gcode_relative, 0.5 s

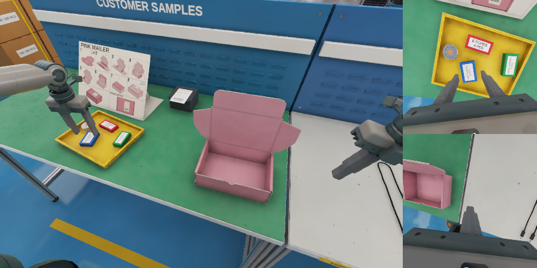R 509 -276 161, 1 26 -97, -5 -97 -26, 0. L 561 619 62, 0 0 -100, 18 -98 0, 68. Base. Head 14 45. Camera 133 21 611, 68 17 -71, 24 -97 0

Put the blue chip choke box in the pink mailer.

T2 G91 G1 X1.9 Y2.1 Z-32.2
